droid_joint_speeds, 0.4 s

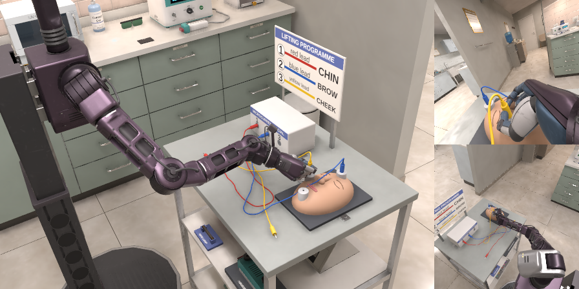R joints 23 43 -21 78 -13 -52 142, 605 -454 107, 87 0 -50, 0 -100 -1, 3, tips 15 28 90, 16 48 91, 6 38 53, -9 36 46, -18 35 42. Torso joints 733. Base. Camera -94 -1254 938, 36 74 -57, 87 -48 -8

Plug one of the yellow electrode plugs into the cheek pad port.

[0.00, -0.02, 0.00, -0.04, -0.03, 0.03, 0.02, 1.00, 0.000, 0.000, 0.000, 0.000, 0.000, 0.000, 0.000, 0.000, 0.000, 0.000, 0.000, 0.000, 0.000, 0.000, 0.000, 0.000, 0.000, 0.000, 0.000]
